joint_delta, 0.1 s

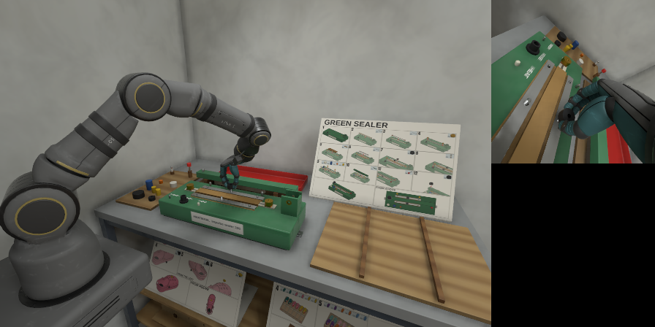R joints 27 42 0 76 38 74 -117, 512 -116 93, 0 0 -100, 25 97 0, 17, tips 13 23 104, 20 53 105, 6 54 105. Torso joints 558. Base. Camera -125 -499 437, 84 43 -34, 44 -90 -3

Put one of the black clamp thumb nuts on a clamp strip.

R500505501503501494496485t501511497i499494498m500495498 B500500500
